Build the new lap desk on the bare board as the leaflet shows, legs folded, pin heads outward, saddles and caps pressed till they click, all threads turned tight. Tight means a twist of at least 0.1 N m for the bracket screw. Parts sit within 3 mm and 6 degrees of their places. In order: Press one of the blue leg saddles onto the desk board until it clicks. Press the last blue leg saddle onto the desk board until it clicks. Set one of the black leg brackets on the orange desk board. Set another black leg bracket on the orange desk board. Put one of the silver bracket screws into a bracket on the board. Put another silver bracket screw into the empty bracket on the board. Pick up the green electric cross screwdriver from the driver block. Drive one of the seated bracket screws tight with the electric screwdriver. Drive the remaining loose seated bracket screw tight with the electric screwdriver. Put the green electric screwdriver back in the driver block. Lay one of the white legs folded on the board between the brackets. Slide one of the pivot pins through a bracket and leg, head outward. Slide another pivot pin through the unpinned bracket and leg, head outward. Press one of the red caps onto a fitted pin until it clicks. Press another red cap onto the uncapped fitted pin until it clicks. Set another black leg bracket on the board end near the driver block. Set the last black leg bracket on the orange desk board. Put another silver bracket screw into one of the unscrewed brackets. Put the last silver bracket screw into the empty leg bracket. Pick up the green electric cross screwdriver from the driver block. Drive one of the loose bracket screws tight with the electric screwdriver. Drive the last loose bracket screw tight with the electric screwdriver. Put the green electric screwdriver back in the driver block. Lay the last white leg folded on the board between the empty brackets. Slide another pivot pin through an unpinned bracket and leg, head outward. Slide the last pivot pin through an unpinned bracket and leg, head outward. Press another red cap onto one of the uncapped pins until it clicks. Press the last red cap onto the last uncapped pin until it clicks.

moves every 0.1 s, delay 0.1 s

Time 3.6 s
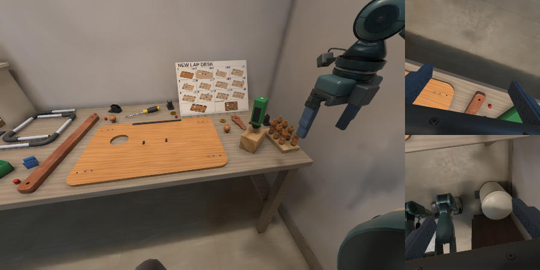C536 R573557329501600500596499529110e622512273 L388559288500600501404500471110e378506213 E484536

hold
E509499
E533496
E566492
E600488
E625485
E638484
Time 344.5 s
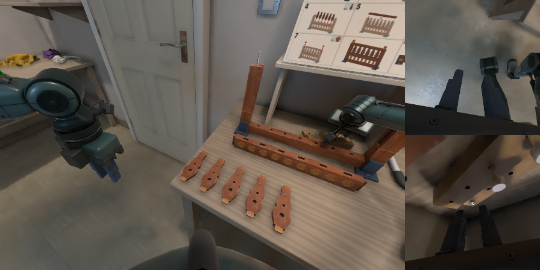C540 R643603374549576543435499576020e623542278 L445585309500600500595500468028e379528272 E500540

R512512511
R509510509
R509510507
R505511504
hold
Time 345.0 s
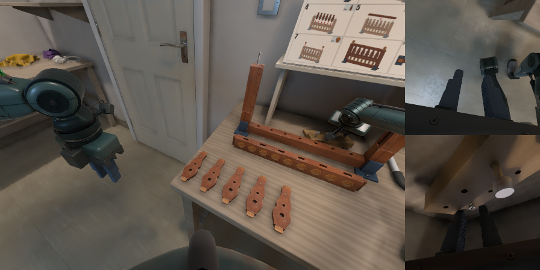C540 R649607380550575544435499576020e619545284 L445585309500600500595500468028e379528273 E500540

hold
hold
R491506490499500502500
R483501482499500503500
R486496486499499503500
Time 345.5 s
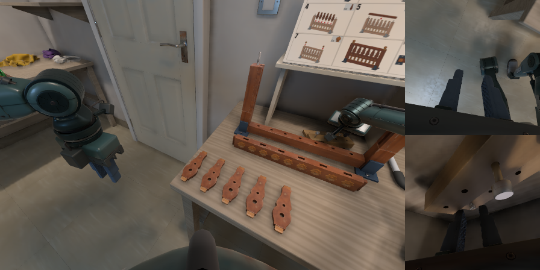C540 R646606377549575543435499576020e620545283 L445585309500600500595500468028e379528272 E500540

R495492496500498502500
R499493501
hold
R500500500
hold
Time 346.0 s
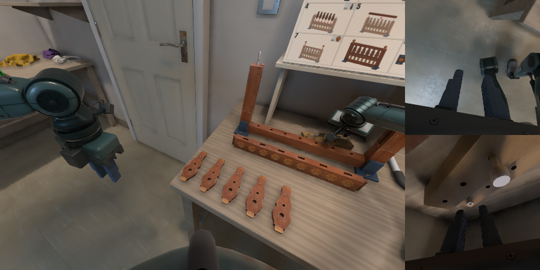C540 R644604375547576544434498575020e622543279 L445585309500600500595500468028e378528272 E500540

hold
hold
R500500500
hold
R502507502500500499500
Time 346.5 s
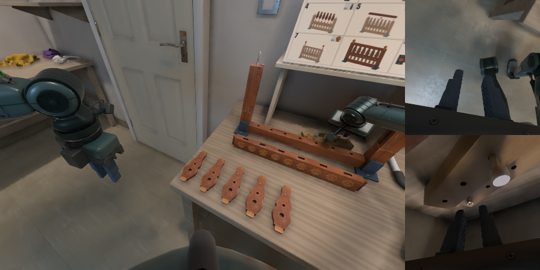C540 R644604375547576544434498575020e623543279 L445585309500600500595500468028e378528272 E500540

R505516504500501498500
R507519505
R508514507
R507509504
hold
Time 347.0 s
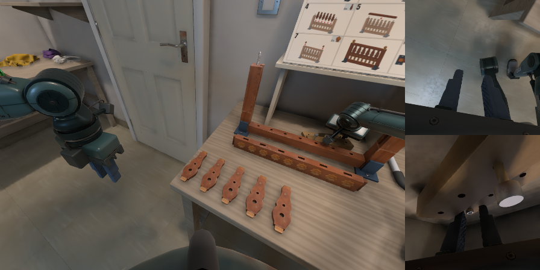C540 R647609378549575544434499575020e620546282 L445585309500600500595500468028e379528273 E500540

R502507500
hold
hold
hold
hold
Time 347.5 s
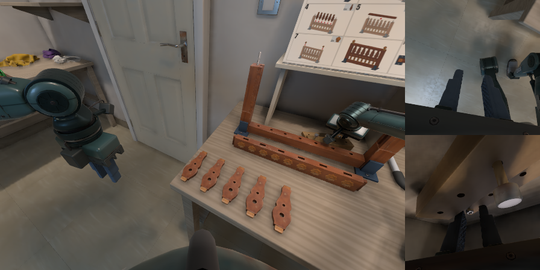C540 R647609378549575544434499575020e620546283 L445585309500600500595500468028e379528273 E500540

hold
R502509499
R503511499500500501480e499500502
R503512499
R502512500499500501500
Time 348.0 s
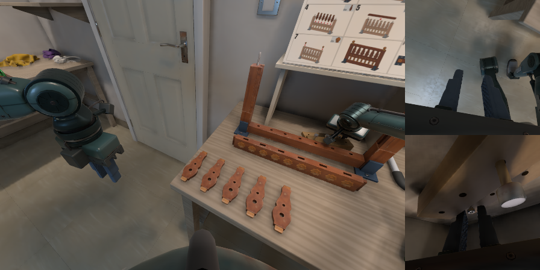C540 R648609378549575544435499576012e620546283 L445585309500600500595500468028e379528273 E500540

hold
hold
hold
hold
hold
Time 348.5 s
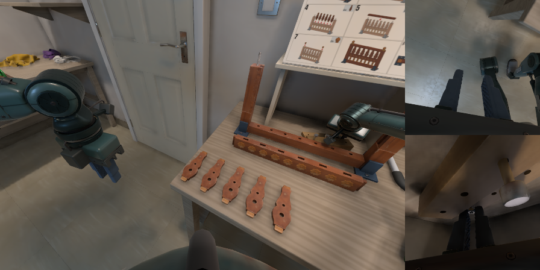C540 R648609378550575544435499576009e620546283 L445585309500600500595500468028e379528273 E500540

hold
hold
hold
R500506501
R500500500
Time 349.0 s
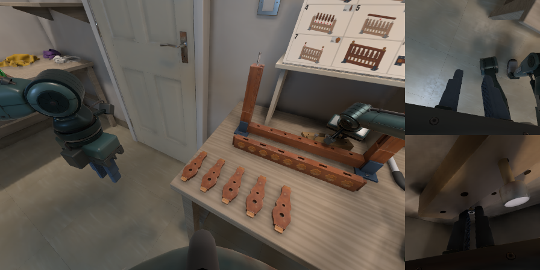C540 R648609378550575544435499576009e620546283 L445585309500600500595500468028e379528273 E500540

R500495500
R500491500
R499488500
R499489500
R500493500
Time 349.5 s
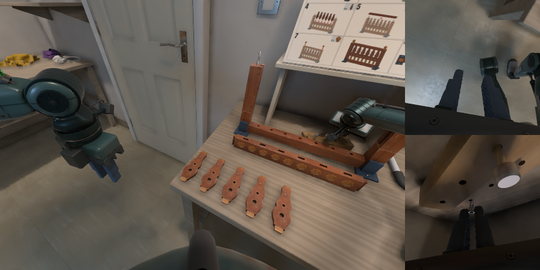C540 R647606377549576544434499576009e620544282 L445585309500600500595500468028e378528272 E500540

hold
hold
hold
R494497502504506504500
R487494503509511507500
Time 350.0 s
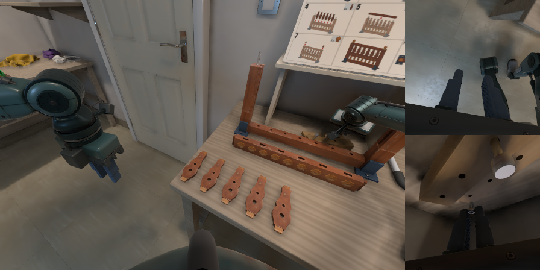C540 R647605377549576543435498576009e621543281 L445585309500600500595500468028e378528272 E500540

R482492504511514509500
R483492504510514509500
R483492504510514509500
R483492502510514509500
R483493501510514509500
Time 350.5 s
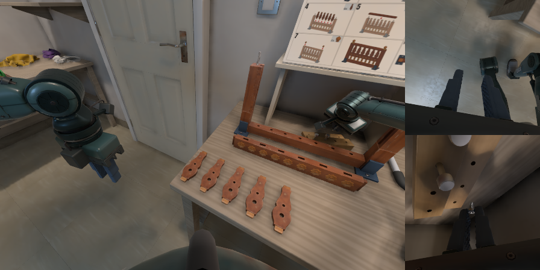C540 R639600379548575546458474587009e620543282 L445585309500600500595500468028e378528272 E500540

R484493501510513510500
R483493500511513510500
R484492498510514510500
R484492498510514509500
R484493498510514509500e499496500
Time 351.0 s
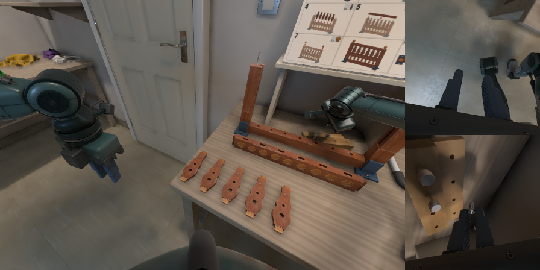C540 R630596379546575548487453587009e621543281 L445585309500600500595500468028e378528272 E500540

R484493496510514510500
R484492495510514511500
R484492495509513510500
R484493494509513510500
R485493493509514510500
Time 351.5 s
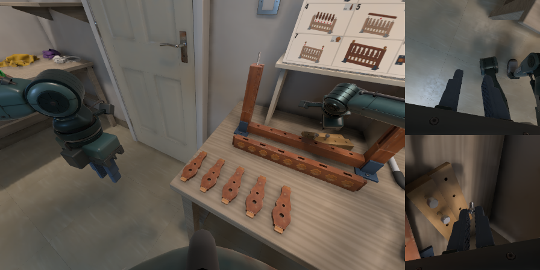C540 R622592377545574550517438577009e622542280 L445585309500600500595500468028e378528272 E500540

R486493492510514511500
R486493491509514511500
R486493490509514511500
R486494490509514511500
R487494489508514511500
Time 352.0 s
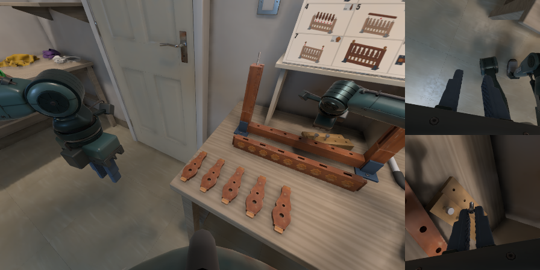C540 R614588372544574551547433557009e623542278 L445585309500600500595500468028e378528272 E500540

R487494488508514511500
R487494487508514511500
R488495487507514511500
R489495487507514512500
R489496487507514512500
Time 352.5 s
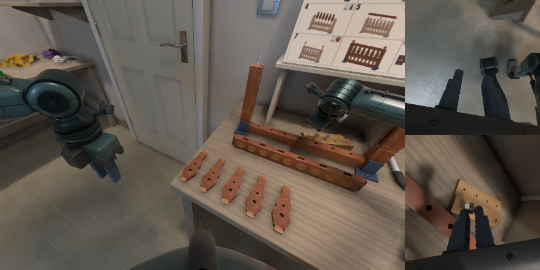C540 R607585366542575551572438532009e625543275 L445585309500600500595500468028e378528272 E500540

R490496486506514512500
R490497486506514512500e503498496
R491497486505515512500e502498496
R491497487505515512500e501499497
R492498488504515512500e502500496
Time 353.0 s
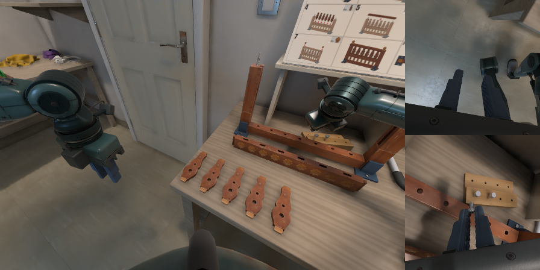C540 R602584359539578549588453505009e626543273 L445585309500600500595500468028e378528272 E500540

R492498488504514512500e502499496
R493499488503515512500
R493500488503515512500
R493501488502515512500
R494500488501516512500
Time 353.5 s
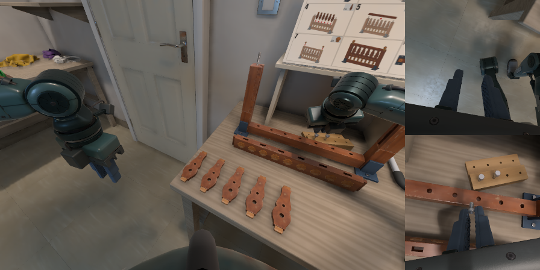C540 R598583352534583545594474477009e627543271 L445585309500600500595500468028e378528272 E500540

R494500489501516511500
R494501489501516511500
R494501490500516511500
R494501490499516511500
R494501489499516511500
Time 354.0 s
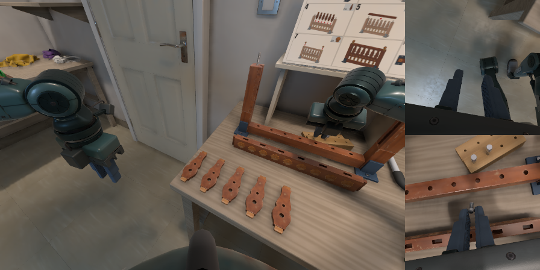C540 R595583346528589537586493450009e628543270 L445585309500600500595500468028e378528272 E500540

R494501489499516511500
R494501489499517510500
R494501489498517510500
R494502489498517509500
R494501488498517509500
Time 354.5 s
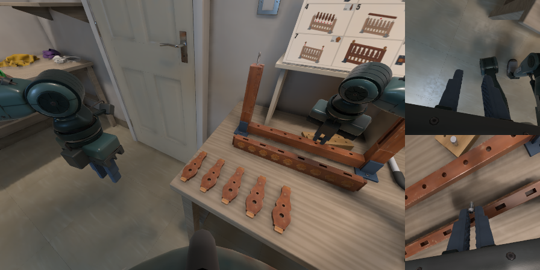C540 R592584341520594528568507427009e628544269 L445585309500600500595500468028e378528272 E500540

R493501488497517509500e502497498
R493501488497517508500
R494501488497517508500
R494501486496518508500
R493500486495518507500
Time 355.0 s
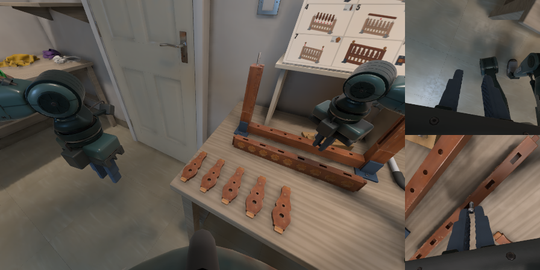C540 R588584334513598518540511409009e629544268 L445585309500600500595500468028e379528272 E500540

R492501486495518507500
R492501486496518507500
R493500485495518506500
R493500485494518505500
R492500485494518505500
